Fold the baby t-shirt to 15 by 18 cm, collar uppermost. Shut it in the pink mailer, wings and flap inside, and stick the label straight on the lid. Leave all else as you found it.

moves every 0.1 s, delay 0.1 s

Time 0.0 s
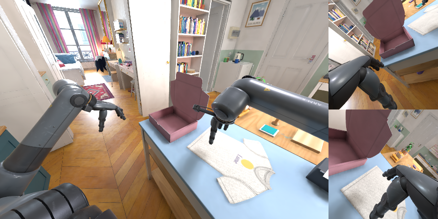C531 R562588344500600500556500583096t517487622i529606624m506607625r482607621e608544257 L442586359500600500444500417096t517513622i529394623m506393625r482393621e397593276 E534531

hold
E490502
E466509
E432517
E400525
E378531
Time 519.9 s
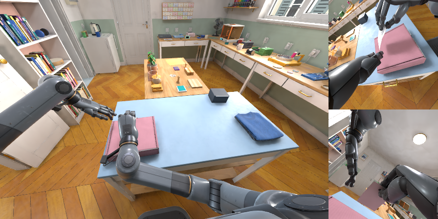C543 R462601339485555582490416554000t516539623i524550625m506551625r487550620e555626270 L414610343475596486417471452022t558397574i532371604m506347602r478356597e384573256 E491543

hold
hold
hold
R500503500
R501506500500500501500
R501508501
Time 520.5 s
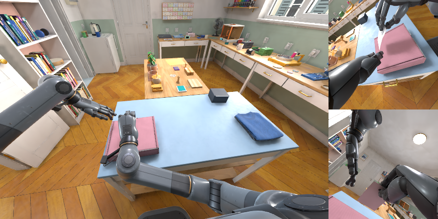C543 R462602339485554582490416554000t516539623i524550625m506551625r487550620e555626270 L414610343474596486417471452022t558397574i532371604m506347602r478356597e384573256 E491543

R500509501
R500510501
R501511500
R501510500500500501500
R500509500
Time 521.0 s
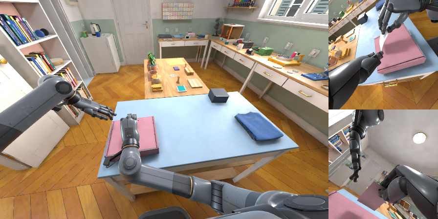C543 R463607339484554582491416554000t516539623i524550625m506551625r487550620e557626269 L414610343474596486417471452022t558397574i532371604m506347602r478356597e384573256 E491543

R500509500
R500509500
R500508500
R500507500
R500507500500501500500
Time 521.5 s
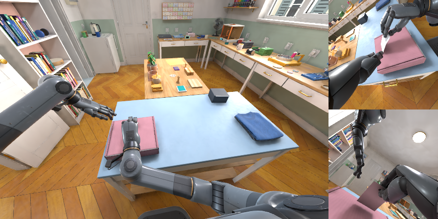C543 R463612339484554582491416554000t516539623i524550625m506551625r487550620e558626269 L414610343474596486417471452022t558397574i532371604m506347602r478356597e384573256 E491543

R500507500
R501506498
R502506495
R502506493
R501505493
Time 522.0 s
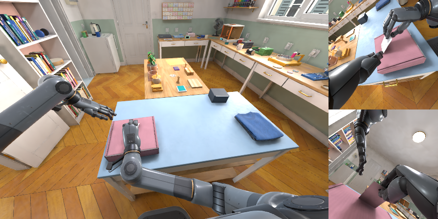C543 R463616338485554583492416554000t516539623i524550625m506551625r487550620e559627268 L414610343474596486417471452022t558397574i532371604m506347602r478356597e384573256 E491543

R501505493
R501506494
R501506496
R501505496
R501505496
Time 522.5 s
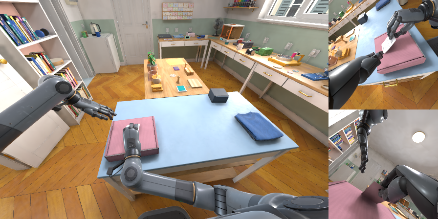C543 R464619335485554583492416554000t516539623i524550625m506551625r487550620e560627266 L414610343474596486417471452022t558397574i532371604m506347602r478356597e384573256 E491543

R500505496e502500502
R500504497
R501503498
R501502499
hold
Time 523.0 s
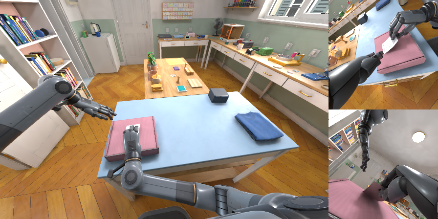C543 R464621333485554583492416554000t516539623i524550625m506551625r487550620e561627266 L414610343474596486417471452022t558397574i532371604m506347602r478356597e384573256 E491543

hold
L506502499499500499500
L513504498498500499500
R500500500 L517505497498500499500
L518505497498500498500
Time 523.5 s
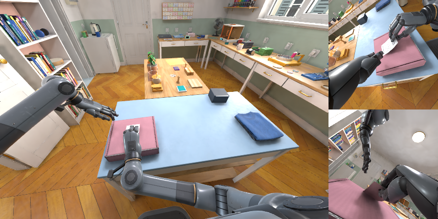C543 R464621333485554583492416554000t516539623i524550625m506551625r487550620e561627266 L417611342475596484417471453022t558397574i532371604m506347602r478356597e384574257 E491543

L519506496497500498500e502501504
L519508496497500498500
L519509497496500498500
L518509497496500498500
L516509497496500498500
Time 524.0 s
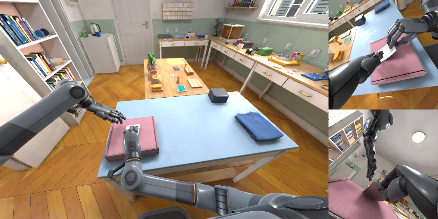C543 R464621333485554583492416554000t516539623i524550625m506551625r487550620e561627266 L428615340479595478416471454022t558397574i532371604m506347602r478356597e386576259 E491543

L514510497496500497500
L512511497
L510512497
L508511498
L505510498
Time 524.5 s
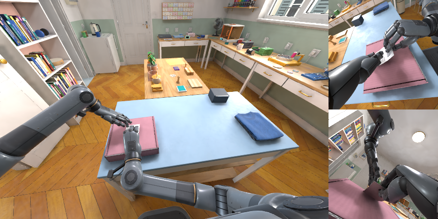C543 R464621333485554583492416554000t516539623i524550625m506551625r487550620e561627266 L435621338481595474415471456022t558397574i532371604m506347602r478356597e388579261 E491543

L502509499
L501507500
L500505500
L500504500
L500503500
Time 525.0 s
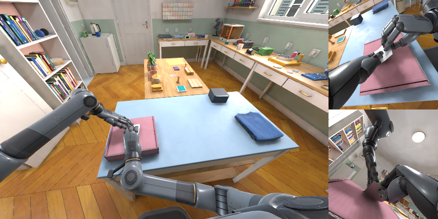C543 R464621333485554583492416554000t516539623i524550625m506551625r487550620e561627266 L435625338481595474415471456022t558397574i532371604m506347602r478356597e388581261 E491543

hold
hold
L500500500
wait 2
Rt501505498i500495498m500497498
Rt500499500i500499500m500499500
Ri500501500m500501500r500501500
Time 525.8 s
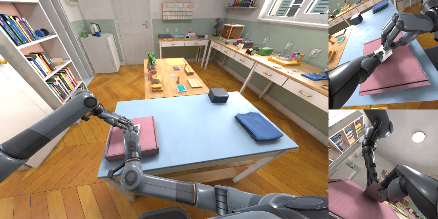C543 R464621333485554583492416554000t516538623i524551625m506551625r487550620e561627266 L435626338481595474415471456022t558397574i532371604m506347602r478356597e388581260 E491543

Rt500499500i500502500m500502500r500502500
Rt500498500i500503500m500503500r500503500
Rt500497500i500503500m500503500r500504500
Rt500490500i501511500m500511500r499510500
Rt501488501i501511500r499510501
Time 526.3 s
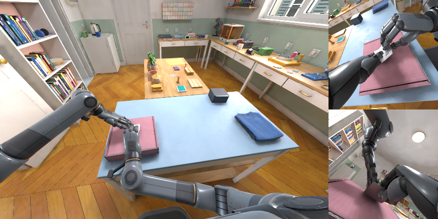C543 R464621333485554583492416554003t516535623i524554625m506555625r487554620e561627266 L435626338481595474415471456022t558397574i532371604m506347602r478356597e388581260 E491543

Rt501488501r499509501
Rt501491500
hold
hold
R500500499t500499500
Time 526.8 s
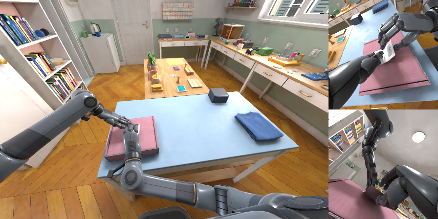C543 R464621333485554583492416554027t517521623i525564625m506564625r486564621e561627266 L435626338481595474415471456022t558397574i532371604m506347602r478356597e388581260 E491543

R501500496t500501500
R502500493t500503501 L500501500
R502500492t500504501
R502499491t500504500
R502499490t499504500
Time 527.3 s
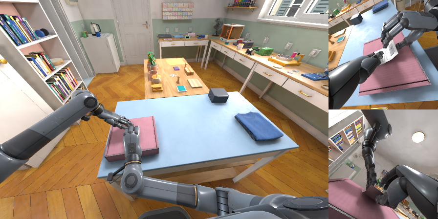C543 R465621330485554583492416554025t517523624i525564625m506564625r486564621e562628265 L435626338481595474415471456022t558397574i532371604m506347602r478356597e388582260 E491543

R502499489
R502498489
R502498490
R501498491
R501498492
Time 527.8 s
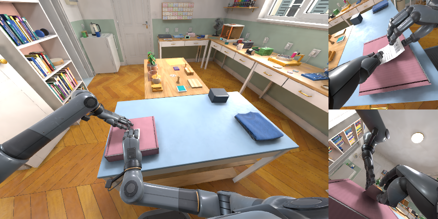C543 R466620325484554583492416554021t516526624i525564625m506564625r486564621e563628262 L435626338481595474415471456022t558397574i532371604m506347602r478356597e388582260 E491543

R501498493
R501499495
Rt501500499
hold
hold
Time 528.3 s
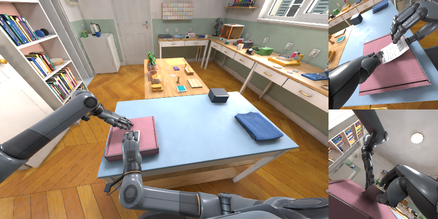C543 R466619322485554583492416554021t517527623i525564625m506564625r486564621e563629260 L435626338481595474415471456022t558397574i532371604m506347602r478356597e388582260 E491543

hold
Rt500499501i500495500m500495500r500496500 L500497501
R500500501m500494500 L499494501
R500501501i499494500m500494500r500496500 L496491502
Ri499494500m500494500r500496500 L494490504
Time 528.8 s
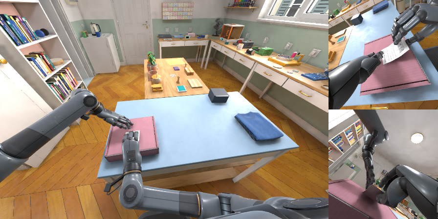C543 R466619322485554583492416554018t517526624i525560625m506560625r486561621e563629260 L435625338481595474415471456022t558397574i532371604m506347602r478356597e388581261 E491543

R500501500i499494500m500494500r500496500 L492489506
R500501501i499494500m500494500r500496500 L490489506
R500501501t500505499i500498499m500499499r501493500 L486490508
R500501501t500510498i500497498m500500498r501493500 L482490510
Rt501515496i500496497m500499498 L480491510
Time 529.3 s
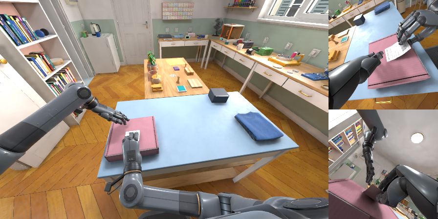C543 R466620323485554583492416554009t517528624i524553624m506553625r487554621e563629261 L429619342481595474415471456022t558397574i532371604m506347602r478356597e388579262 E491543

R500501500t501514496i500494497m500497498 L479492510
Ri500496498m500498499 L480493510
Rt501508498i500495499m500497499r500498500 L484495508
Rm500496499 L491497505
Rt501508498i499494498r500498500
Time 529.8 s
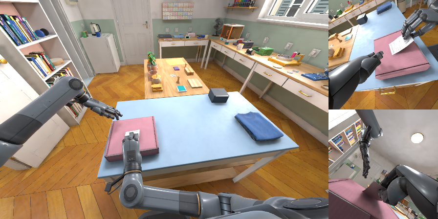C543 R466620323485554583492416554000t517538621i524551623m506552623r487550621e563629261 L420615347481595474415471455022t558397574i532371604m506347602r478356597e389576265 E491543

Rt501509497i499493497m500496499
Rm500496499
Rt501510497
hold
Ri499493498m500496498
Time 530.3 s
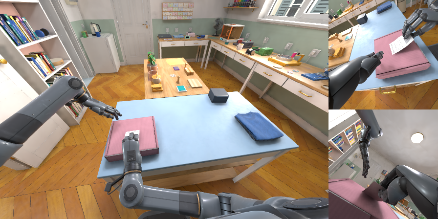C543 R466620323485554583492416554000t517538622i524550623m506551624r487548621e563629261 L419615347481595474415471455022t558397574i532371604m506347602r478356597e389576265 E491543

L500501500
Ri499492497m500495498
hold
Rt501512496
hold
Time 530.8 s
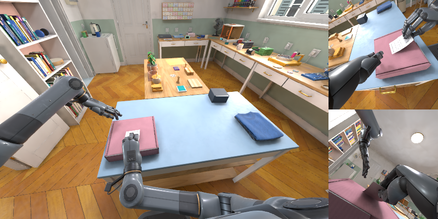C543 R466620323485554583492416554000t517537622i524549624m506550624r487548621e563629261 L419615347481595474415471455022t558397574i532371604m506347602r478356597e389576265 E491543

R500497501
R500493502
R500489504
R499486505
R499486507
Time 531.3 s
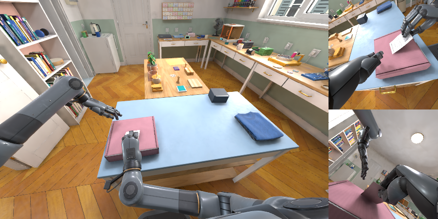C543 R466617324485554583492416554000t517537622i524549624m506550624r487548621e563628261 L419615347481595474415471455022t558397574i532371604m506347602r478356597e389576265 E491543

R499488508
R498490510
R498493512
R497495514
R497496515
